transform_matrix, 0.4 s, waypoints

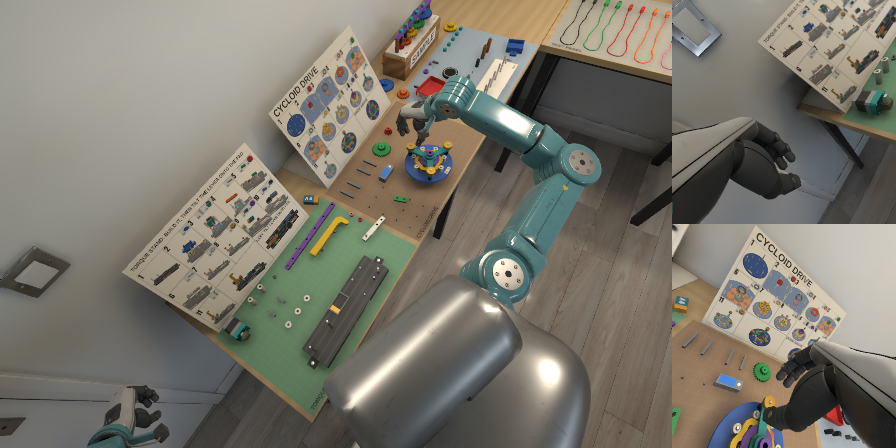R 428 -574 170, 0 0 -100, 93 -37 0, 40, tips 15 19 125, 24 75 126, 7 74 126. L 571 318 143, -1 0 -100, -95 30 1, 16, tips 15 -31 125, 24 -63 126, 7 -63 126. Base. Camera 156 47 916, 36 -33 -87, -83 -55 -13
right matrix: 0.367 0.930 -0.003 0.428 0.930 -0.367 0.000 -0.574 -0.001 -0.003 -1.000 0.170; gripper: 0.040; thumb: 0.015 0.019 0.125; index: 0.024 0.075 0.126; middle: 0.007 0.074 0.126
left matrix: -0.299 -0.954 -0.006 0.571 -0.954 0.299 0.002 0.318 0.000 0.006 -1.000 0.143; gripper: 0.016; thumb: 0.015 -0.031 0.125; index: 0.024 -0.063 0.126; middle: 0.007 -0.063 0.126
base: 0.000 0.000 0.000

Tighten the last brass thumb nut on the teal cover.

right matrix: -0.112 0.994 -0.006 0.424 0.994 0.112 0.003 -0.565 0.004 -0.006 -1.000 0.185; gripper: 0.039; thumb: 0.015 0.020 0.125
left matrix: -0.299 -0.954 -0.006 0.571 -0.954 0.299 0.002 0.318 0.000 0.007 -1.000 0.143
base: 0.000 0.001 0.000
